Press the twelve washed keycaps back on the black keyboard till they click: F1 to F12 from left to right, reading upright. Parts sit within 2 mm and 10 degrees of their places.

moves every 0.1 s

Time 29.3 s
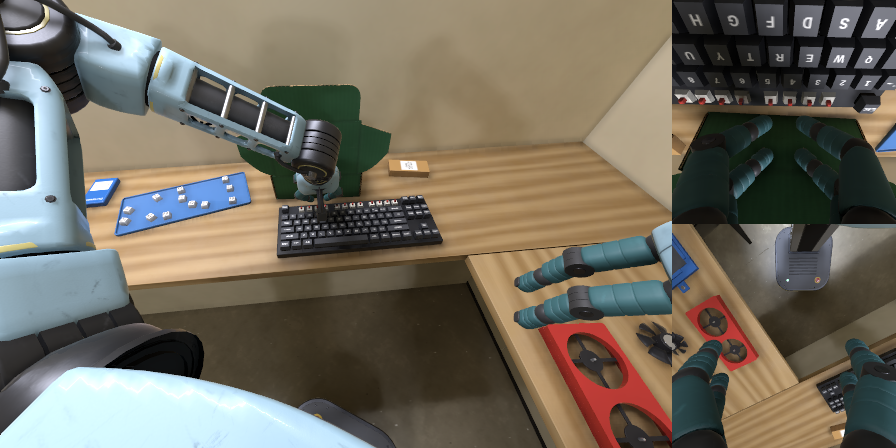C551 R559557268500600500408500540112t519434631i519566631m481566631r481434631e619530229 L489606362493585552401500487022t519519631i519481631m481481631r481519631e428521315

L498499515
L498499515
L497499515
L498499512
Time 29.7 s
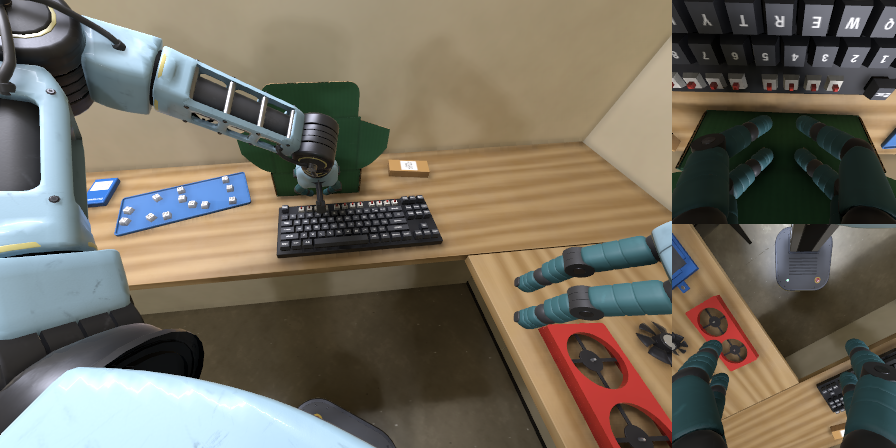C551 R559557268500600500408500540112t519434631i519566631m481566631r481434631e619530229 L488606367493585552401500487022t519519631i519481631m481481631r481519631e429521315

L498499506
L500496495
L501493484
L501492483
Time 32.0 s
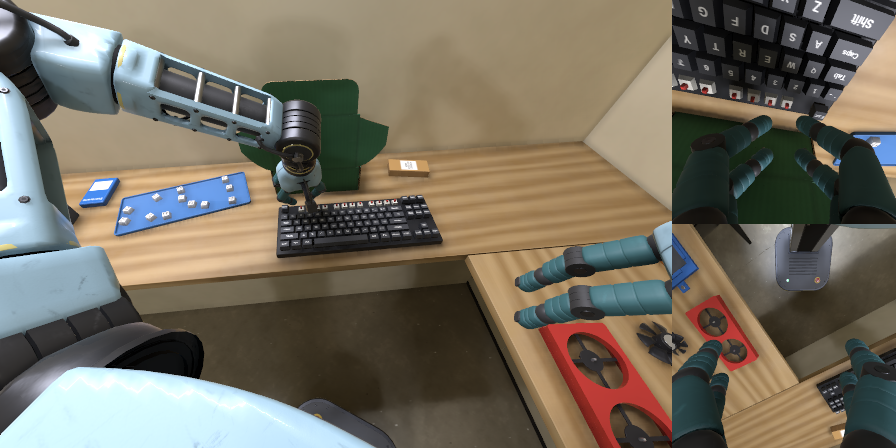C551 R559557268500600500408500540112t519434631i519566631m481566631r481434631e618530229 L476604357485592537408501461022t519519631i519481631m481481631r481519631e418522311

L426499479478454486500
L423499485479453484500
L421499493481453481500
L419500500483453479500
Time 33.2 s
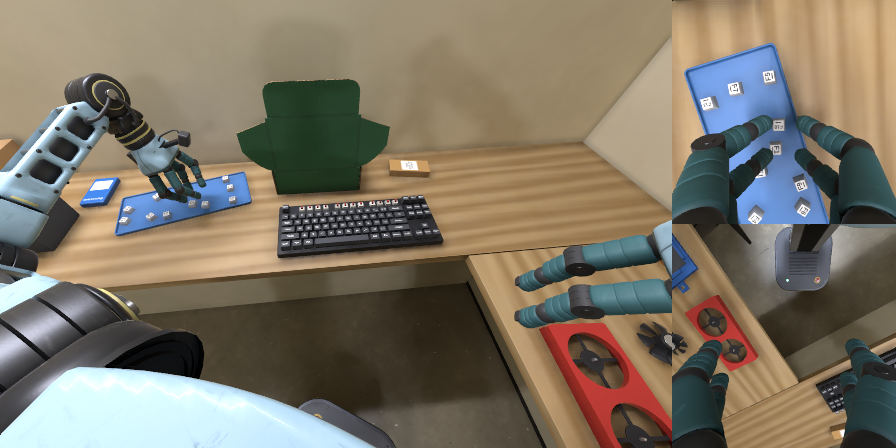C551 R559557268500600500408500540112t519434631i519566631m481566631r481434631e619530229 L414605360530595502508499400022t519519631i519481631m481481631r481519631e389572285

hold
hold
hold
hold
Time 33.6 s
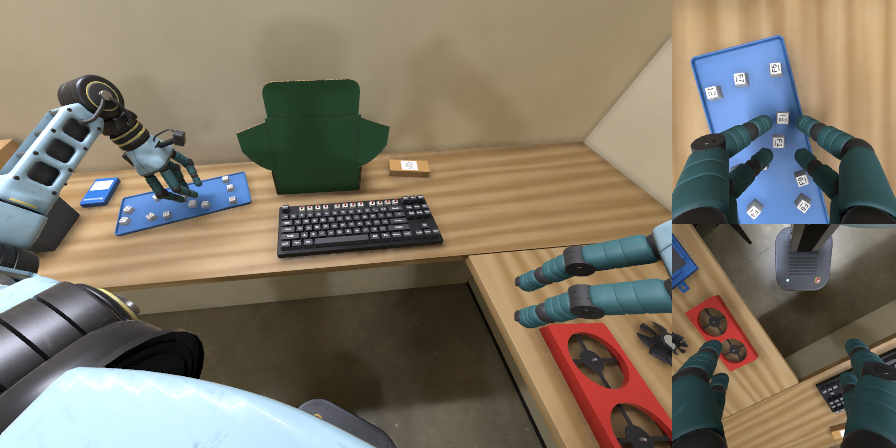C551 R559557268500600500408500540112t519434631i519566631m481566631r481434631e619530229 L413605360531595503511499401022t519519631i519481631m481481631r481519631e389573285

L501511502501501500500
L502522505501502500500t500499500i500501500m500501500r500499500
L502527505t500496498i500506498m500506498r500494498
L502524503t500499500i500501500m500501500r500499500
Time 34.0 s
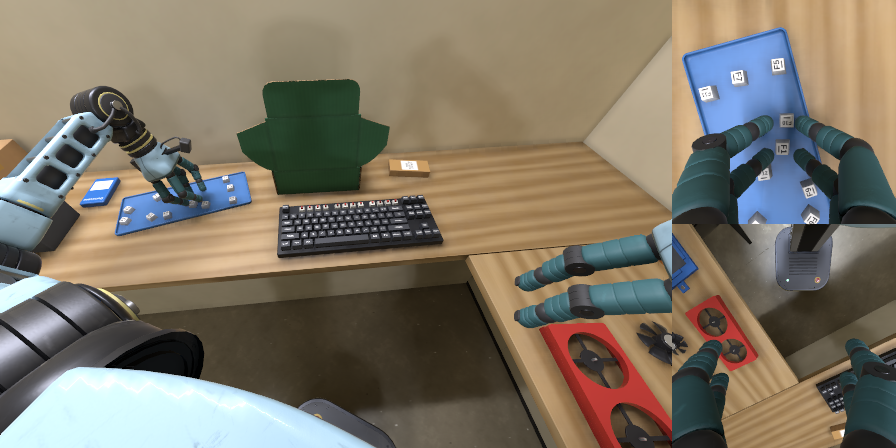C551 R559557268500600500408500540112t519434631i519566631m481566631r481434631e619530229 L413611362531595503510500400017t519517630i519484630m481484630r481516630e389573285

L501517500t500497499i500505499m500505499r500495499
L501511499t500497501i500503501m500503501r500497501
Lt500499500i500502500m500502500r500498500
Lt500497500i500505499m500505499r500495499
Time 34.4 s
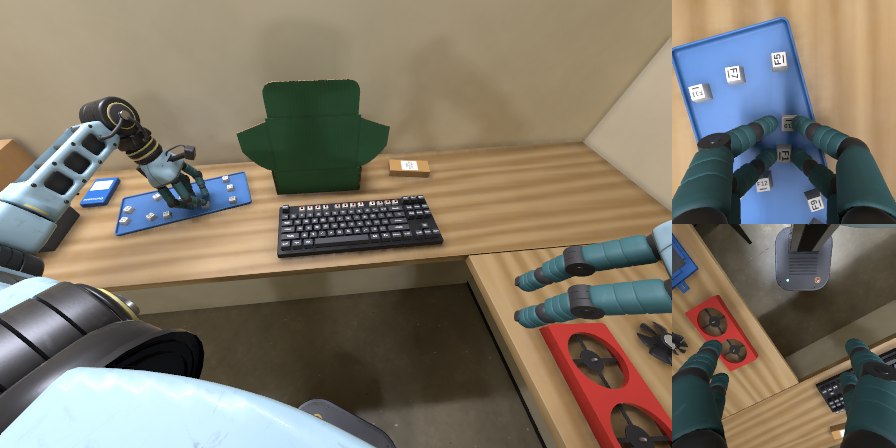C551 R559557268500600500408500540112t519434631i519566631m481566631r481434631e619530229 L413614362531595503510500400012t519515631i519486631m481486631r481514631e389574285

Lt500498499i500504498
Lt500496499i500505498m500506498r500494498
hold
L500499498
L500495498i500501500
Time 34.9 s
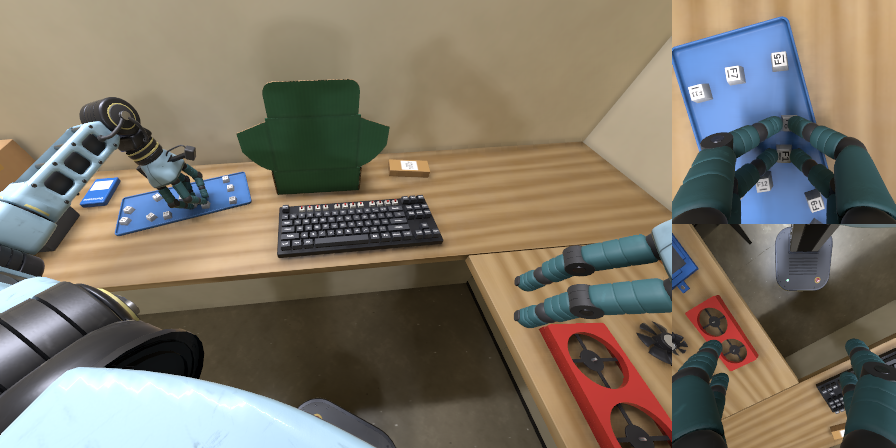C551 R559557268500600500408500540112t519434631i519566631m481566631r481434631e619530230 L413615362530595503510500400004t519511630i519491629m481487630r481514630e389574285

L501490498
L501483499
L502475498500499500500t500503502i500495503m500500501r500500501
L506463496500494500500t500503501i500495502
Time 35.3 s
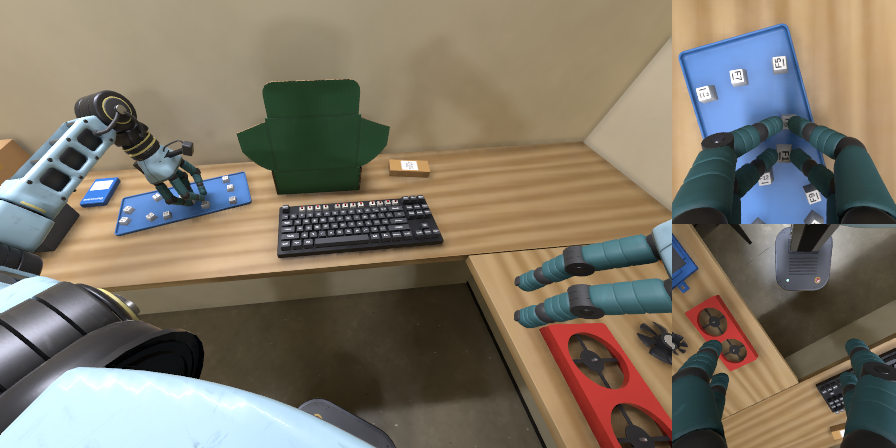C551 R559557268500600500408500540112t519434631i519566631m481566631r481434631e619530229 L413611362531595503510500400004t519511630i519491629m481486631r481514631e389573285

L511452493500487500500t500502501i500496502
L520440489500476500500
L527434485500466500500r500498500
L533433482500457500500
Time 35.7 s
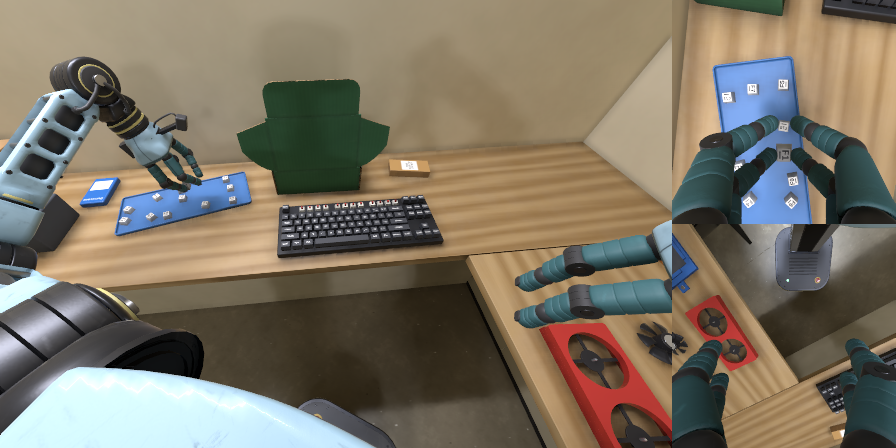C551 R559557268500600500408500540112t519434631i519566631m481566631r481434631e619530229 L418595360529595509529501404010t519513631i519487631m481486632r481514632e389572285

L537435482500451499500
L538441482500448499500m500502499r500498499
L539448484500446499500
L538456485500446499500
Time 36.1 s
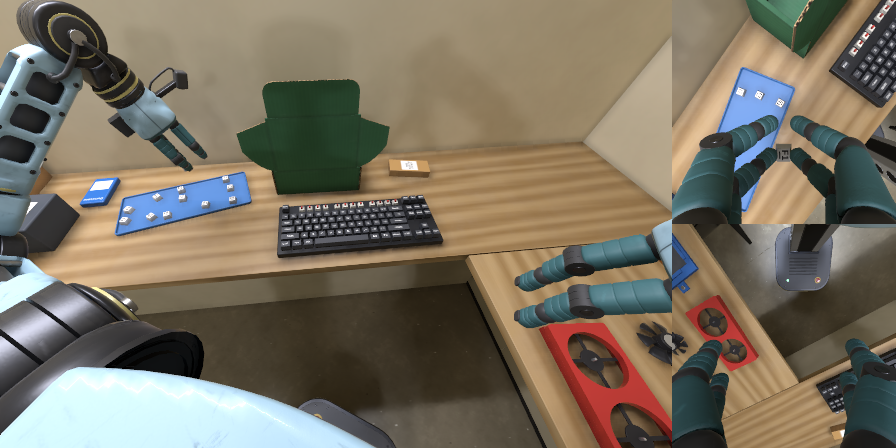C551 R559557268500600500408500540112t519434631i519566631m481566631r481434631e619530230 L427578357522595521568501426010t519513631i519487631m481486632r481514632e388567287

L538463487500446499500m500502499r500498499
L537471488500446499500
L536479490500446499500m500503499
L536487491501446499500
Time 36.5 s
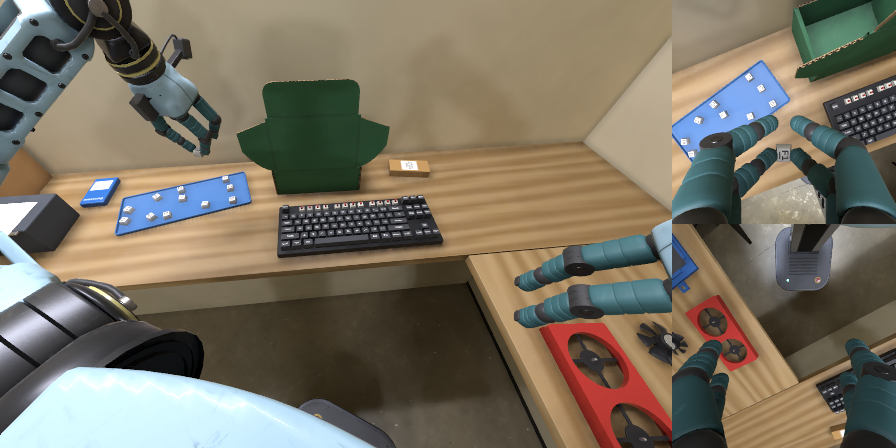C551 R559557268500600500408500540112t519434631i519566631m481566631r481434631e619530230 L439567353505595530598501481010t519513631i519487631m481486631r481514631e389553291

L535495493500446499500
L535503495501447499500r500497499e524441515
L535511497500446499500
L535519498501446499500
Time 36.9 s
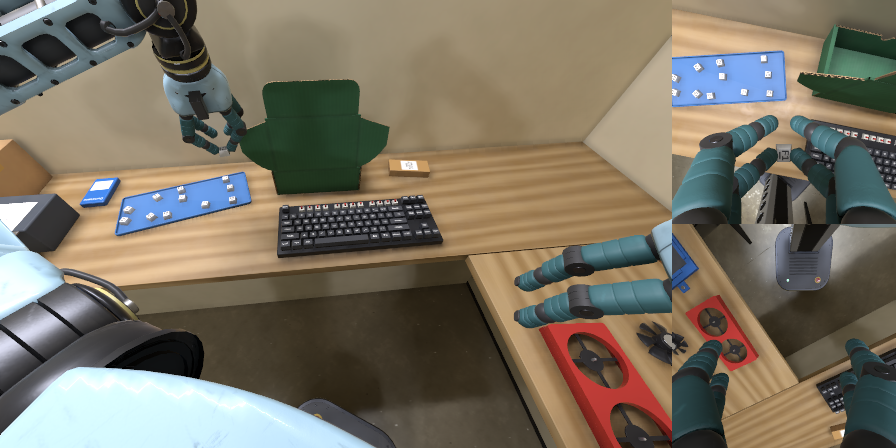C551 R559557268500600500408500540112t519434631i519566631m481566631r481434631e619530230 L448566352490595529595501530010t519513631i519487631m481486631r481514631e395534295

L536527499500446499500
L536535501500447500500
L536543503500447500500e553473530
L536552505501446500500m500503499r500497498
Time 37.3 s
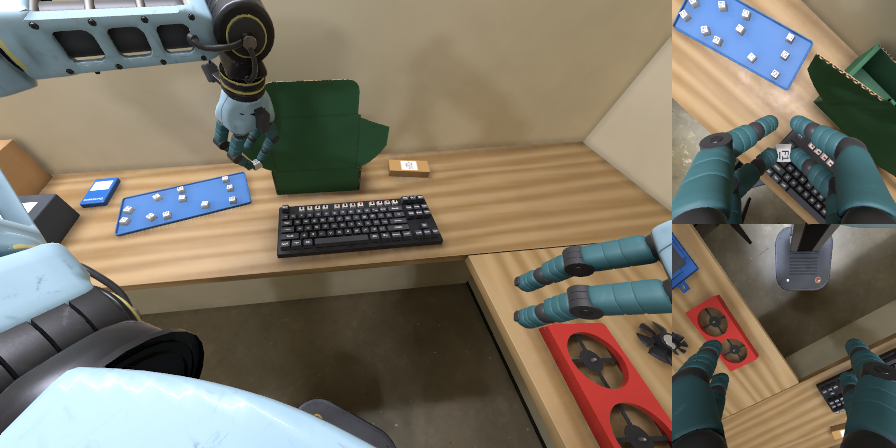C551 R559557268500600500408500540112t519434631i519566631m481566631r481434631e619530230 L459576352474595517559501581010t519513631i519487631m481486631r481514631e408521303

L536560507501447499500
L534564507501451499500
L530563508501457499500r500497499
L524555506501466499500m500504499
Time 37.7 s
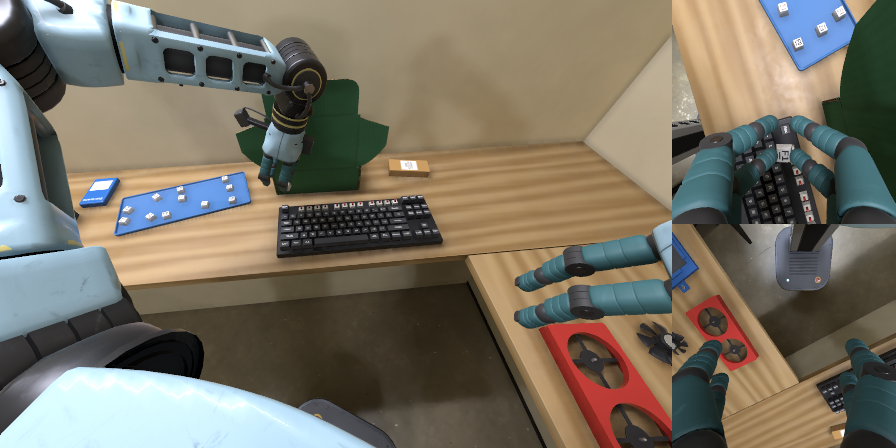C551 R559557268500600500408500540112t519434631i519566631m481566631r481434631e618530229 L470594354468595502510501599010t519513631i519487631m481486631r481514630e425520313

L517544505501474499500
L510529503501484499500
hold
hold
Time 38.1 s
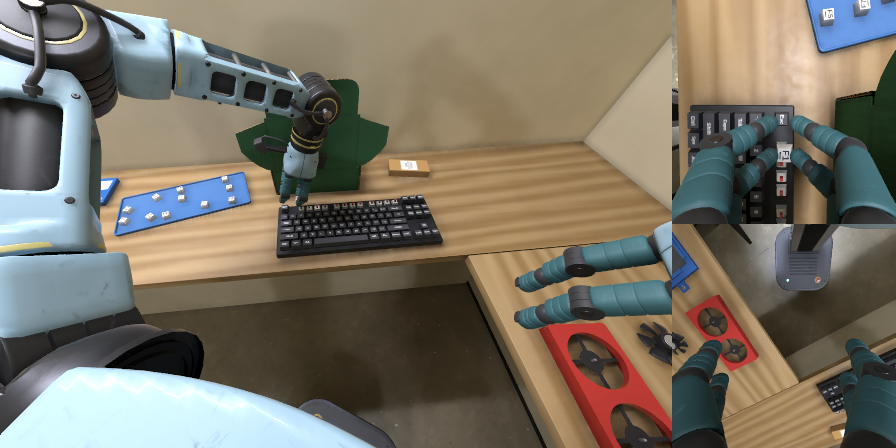C551 R559557268500600500408500540112t519434631i519566631m481566631r481434631e618530229 L474605356469595496488501599010t519513631i519487631m481487631r481514631e433523317

L500502499r500496500
hold
hold
hold
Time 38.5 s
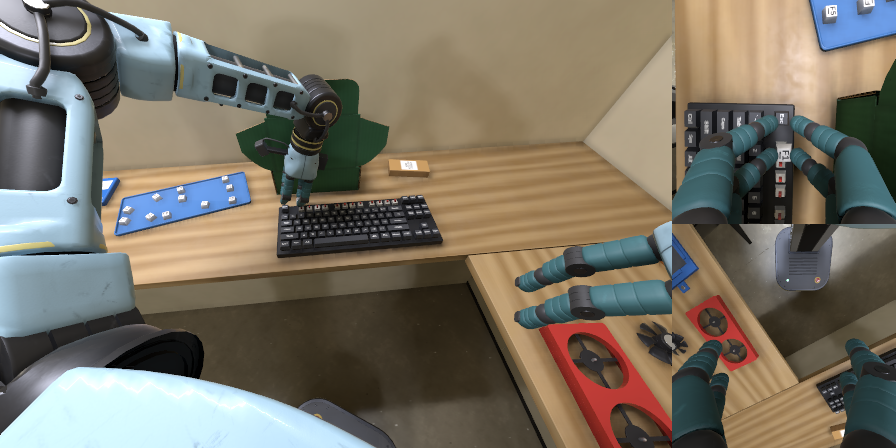C551 R559557268500600500408500540112t519434631i519566631m481566631r481434631e619530229 L474605356469595496487500599010t519513631i519487631m481487631r481514632e433523318

hold
L500502497e498504502
L500504495r500496498
L500508495501500499500
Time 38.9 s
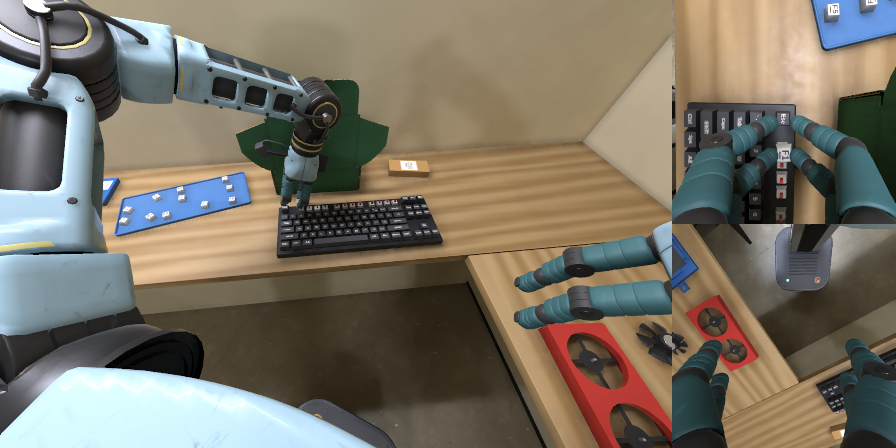C551 R559557268500600500408500540112t519434631i519566631m481566631r481434631e619530229 L474606355469595496487500599010t519513631i519487631m481487631r481514632e432524318

L500509497
L500509498r500496498
L500507499500500500500t500503500i500497500m500500499r500499499
Lr500500499
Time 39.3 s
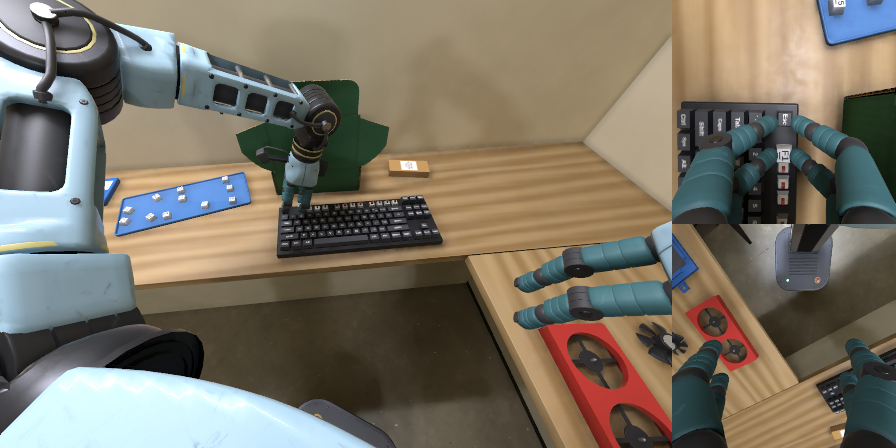C551 R559557268500600500408500540112t519434631i519566631m481566631r481434631e619530229 L474609355470595496487500599013t519515631i519486631m481486631r481514631e432525318

L500503499i500497500m500499499
Lr500501499
L499500499m500499499
L499494499m500499500
